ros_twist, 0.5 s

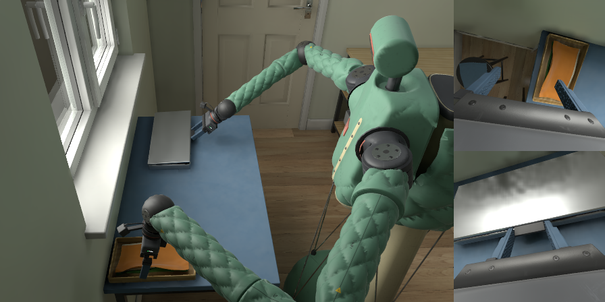R 786 -379 52, 74 15 -66, 20 -98 0, 60. L 748 475 213, 26 5 -96, 20 -98 0, 110. Base. Camera 427 1175 1217, 10 -77 -63, -99 -14 2

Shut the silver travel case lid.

right_twist: {linear: {x: -0.001, y: 0.000, z: -0.014}, angular: {x: 0.00, y: 0.00, z: 0.00}}
right_gripper: {position: 0.056}
left_twist: {linear: {x: 0.000, y: 0.000, z: 0.000}, angular: {x: 0.00, y: 0.00, z: 0.00}}
left_gripper: {position: 0.110}
cmd_vel: {linear: {x: 0.000, y: 0.000}, angular: {z: 0.000}}
